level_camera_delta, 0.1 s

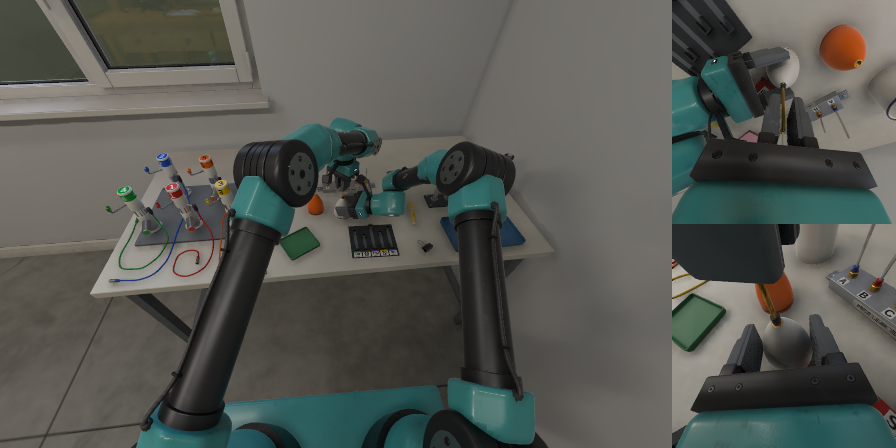R 26 691 702, -88 34 34, 36 0 93, 58. L 23 594 702, 0 100 0, -75 0 66, 13. Camera 739, 0 75 66, 100 0 0

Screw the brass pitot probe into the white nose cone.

R500500500500500500490 L500499500500448500500
